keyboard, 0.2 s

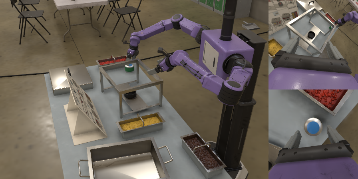R -47 1005 2056, -20 97 10, 46 0 89, 90. L 105 750 1457, -59 55 59, 59 -21 78, 94. Base. Camera 1092, -1 52 85, 100 2 0

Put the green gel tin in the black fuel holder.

R> a2 f6 w1
